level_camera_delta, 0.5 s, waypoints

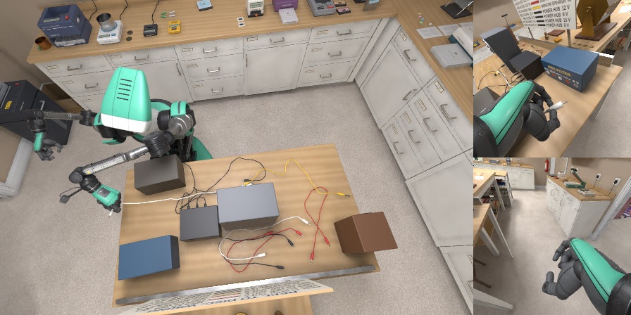R -996 957 486, 42 87 -24, -48 -1 -87, 14, tips 17 26 106, 17 68 108, 7 43 74, -10 40 66, -21 39 59. L -618 959 193, -11 94 -33, -95 0 32, 0, tips 19 -36 106, 18 -57 108, 6 -45 62, -10 -43 56, -22 -42 51. Base. Camera 1110, -5 90 43, 100 5 0

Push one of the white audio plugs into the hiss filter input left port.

R500500500500500500501t500499500i501500500m500500500r500500499l500500500 L671577487503454500501t502478485i506523482m500500500r500500500l500500500
